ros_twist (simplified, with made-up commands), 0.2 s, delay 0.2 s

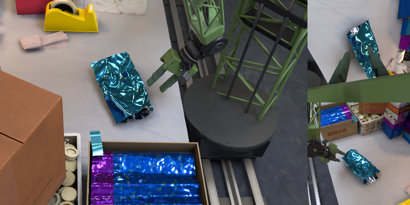R 659 -43 845, 48 -33 -81, 67 -46 58, 48. Base. Camera 1454 486 1821, -56 -37 -74, -65 75 13

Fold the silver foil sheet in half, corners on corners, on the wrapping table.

twist: {linear: {x: 0.004, y: -0.042, z: 0.009}, angular: {x: 0.05, y: 0.07, z: 0.02}}
gripper: {position: 0.048}
cmd_vel: {linear: {x: 0.000, y: 0.000}, angular: {z: 0.00}}
